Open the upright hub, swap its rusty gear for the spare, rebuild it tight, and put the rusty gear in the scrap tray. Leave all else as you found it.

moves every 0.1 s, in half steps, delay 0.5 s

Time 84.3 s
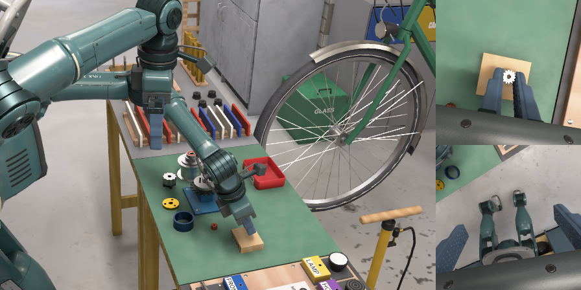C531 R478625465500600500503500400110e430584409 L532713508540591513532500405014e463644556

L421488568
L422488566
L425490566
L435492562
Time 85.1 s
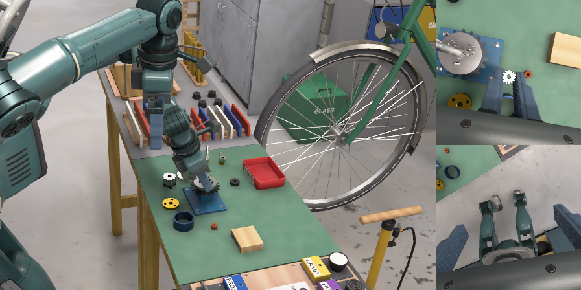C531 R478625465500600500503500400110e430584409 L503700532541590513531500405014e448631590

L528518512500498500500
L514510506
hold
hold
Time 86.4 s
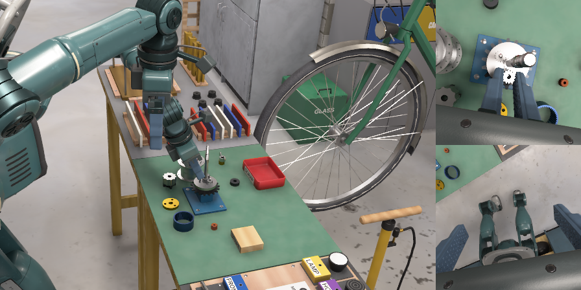C531 R477625465500600500503500400110e430583409 L500704548541590514533500405014e439633601

hold
L499502499499502501513
hold
L499502499500500500500
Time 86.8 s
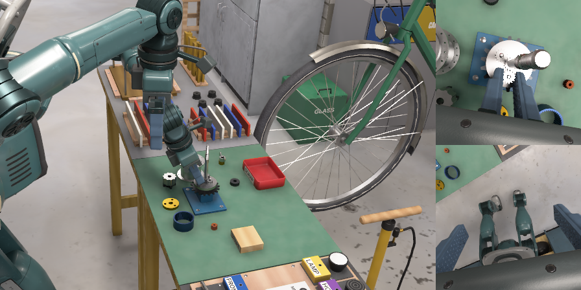C531 R478625465500600500503500400110e430583409 L500708548540590514533500405014e440635601

hold
L499494499
L494484497
L480474494
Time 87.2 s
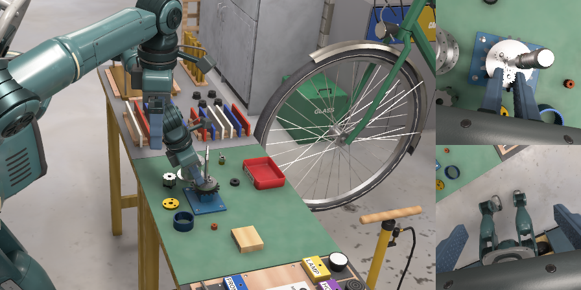C531 R477625465500600500503500400110e430583409 L500708548540591513532500405019e440635601

L461470488
L448478483500502500507e489484505
L442494480500504500500e490488507
L451516483500506500516
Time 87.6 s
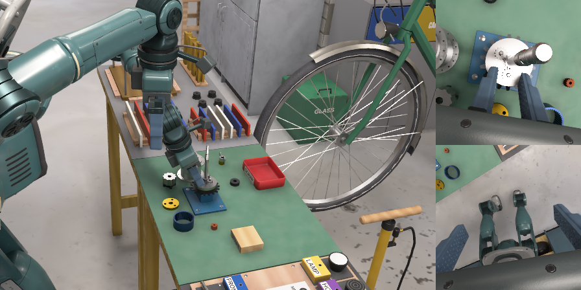C531 R478625465500600500503500400110e430583409 L500708548540590514532500405027e440635601

L469540491499508501500
L480554494500510503514
L485558495500510500500
L489550497500508500503
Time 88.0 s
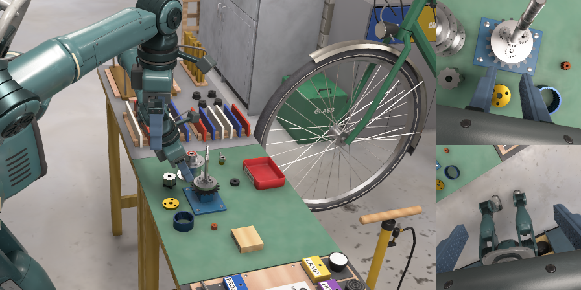C531 R477625465500600500503500400110e430584409 L491703545541590513531500405034e438633602

L494538497
L499524499
hold
L500502500
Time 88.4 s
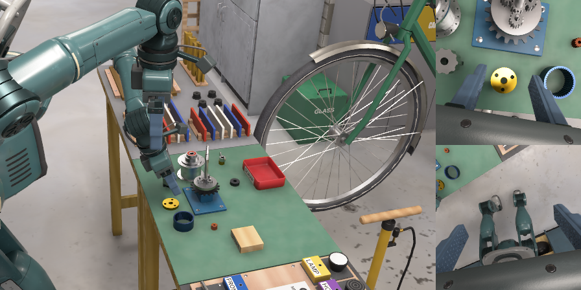C531 R478625465500600500503500400110e430584409 L484711542541590511525500403057e438636603

hold
hold
L500508500e503498497
L500518500e506504494
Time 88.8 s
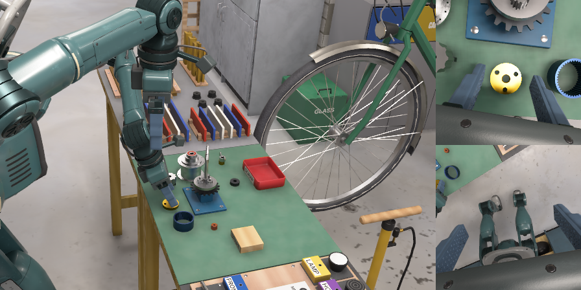C531 R478625465500600500503500400110e430584409 L483719542541591510522500403058e439641603

L501524501e506510494
L500522503
L499514501
hold
hold
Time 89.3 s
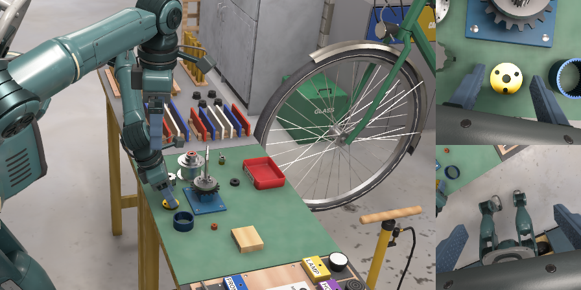C531 R477625465500600500503500400110e430584409 L483720542541591509522500403058e439641602

L500500500500502500475
hold
L500498500500500500500
hold
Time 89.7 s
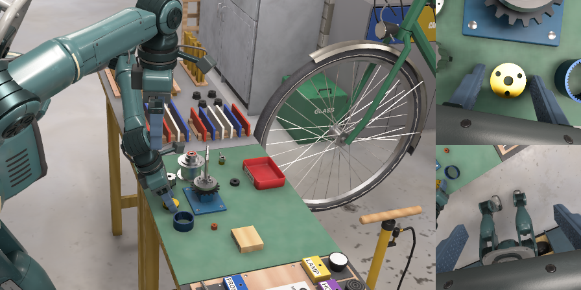C531 R478625465500600500503500400110e430584409 L483724542541591510522500403058e440643602

hold
hold
hold
hold
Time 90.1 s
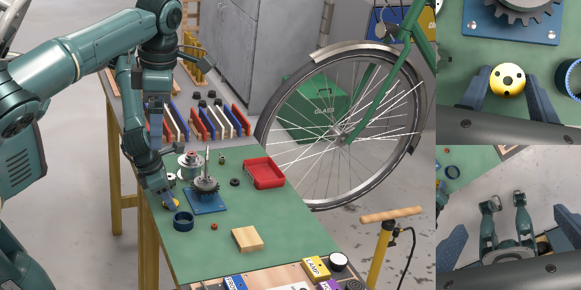C531 R478625465500600500503500400110e430584409 L483724542541591509522500402043e440643602

L500488500
L500472500
L500450500
L500432500
L501414499e483454508
L501402501e480448505
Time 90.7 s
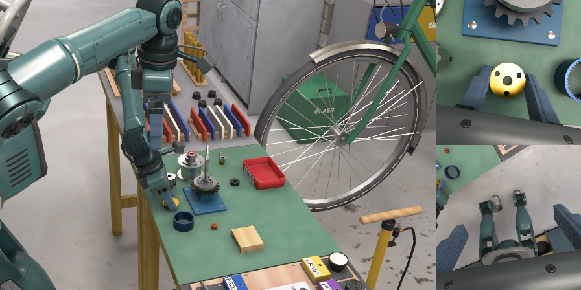C531 R478625465500600500503500400110e430584409 L483724542541591509522500402043e440643602

L503398500e477450508
L507398502e479454504
L521402508
L537410512
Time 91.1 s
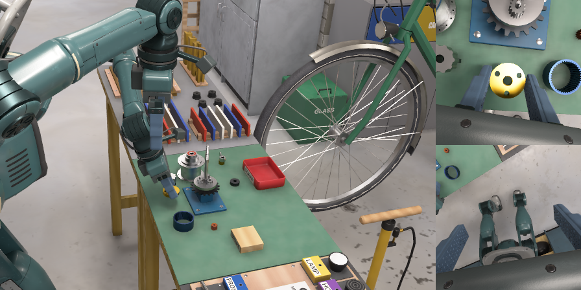C531 R478625465500600500503500400110e430584409 L483711542541591509522500402043e437638604

L558426520501500499500
L574448523501502499500
L574476523
L566498523
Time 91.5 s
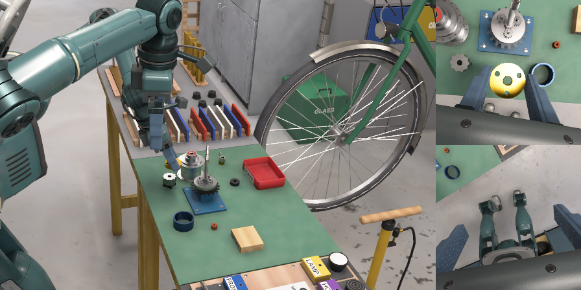C531 R477625465500600500503500400110e430584409 L484689543541591509522500402043e432627605

L541514514e510504493
L518522505e506504497
L506516503e503504500
hold
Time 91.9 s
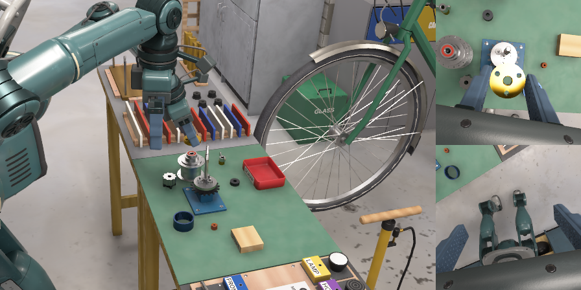C531 R477625465500600500503500400110e430584409 L497675547541591509521500402043e432622604

hold
L499500499
hold
L500510500500502500500
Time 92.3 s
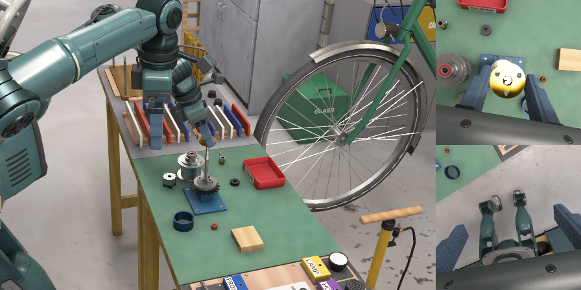C531 R478625465500600500503500400110e430584409 L505678549541591509521500402043e434624602

L500522500500504500500
L500540500
L500556500
L500572503
L501578501
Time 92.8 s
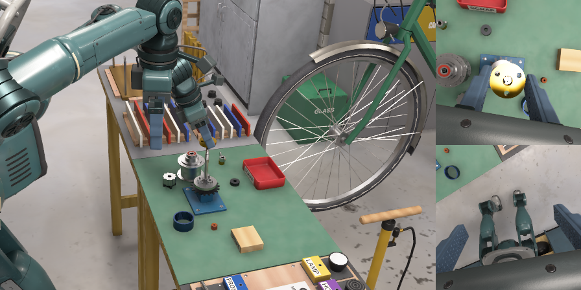C531 R478625465500600500503500400110e430583409 L505678549541591509521500402043e435624602

L500572500e508524500
L500558500e507520499
L500540500e507514496
L500526500
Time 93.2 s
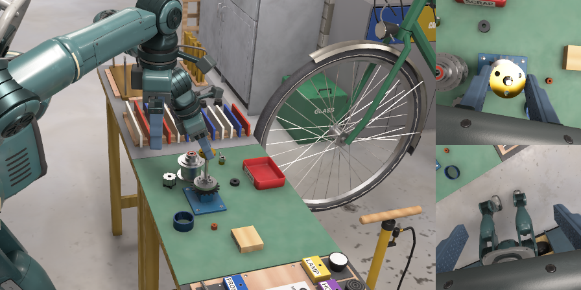C531 R478625465500600500503500400110e430583409 L505688549542591508519500402043e436627603

L499512499
hold
hold
L500500500500500500515
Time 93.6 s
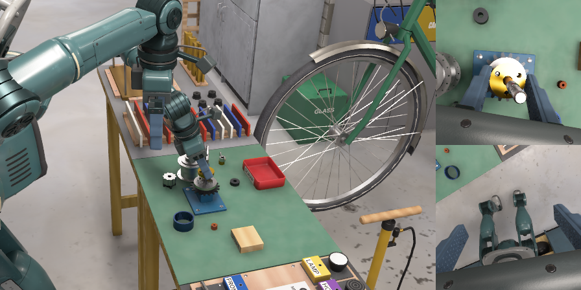C531 R478625465500600500503500400110e430583409 L505703550542591508519500402043e438633602

hold
hold
hold
L499498501
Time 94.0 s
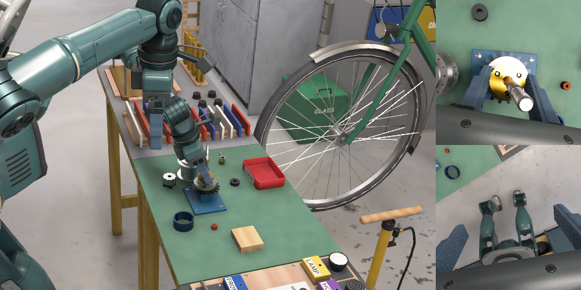C531 R478625465500600500503500400110e430584409 L505705550542590508519500402043e438635602

L494488500
L486478497
L465470492
L444470493
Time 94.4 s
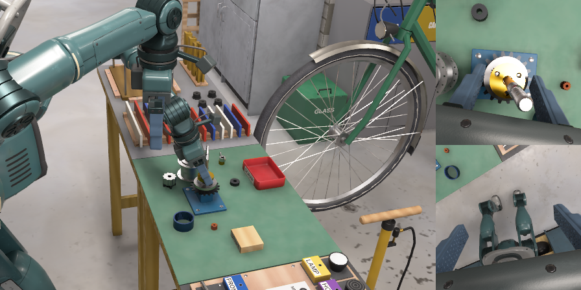C531 R478625465500600500503500400110e430584409 L505705550542590508519500402058e438635602

L436484506
L436502523499500501495
L442524544499498501500e445512538
L453540558500498500493
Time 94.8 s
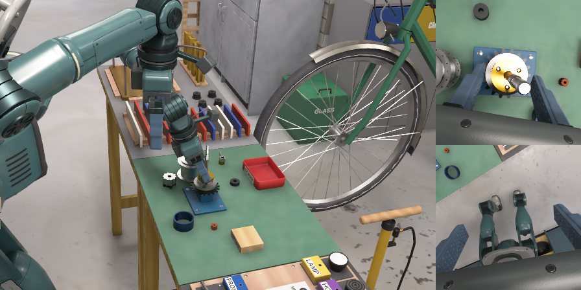C531 R478625465500600500503500400110e430584409 L503702549542590508519500402058e437634603

L462546559500498500500
L468544550
L480538531
L490530513
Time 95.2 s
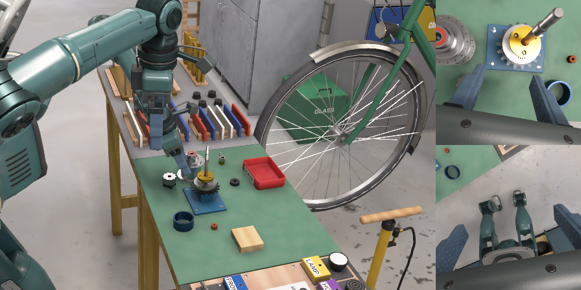C531 R478625465500600500503500400110e430584409 L489700552542590508519500402053e430633609

L496520504
hold
hold
hold
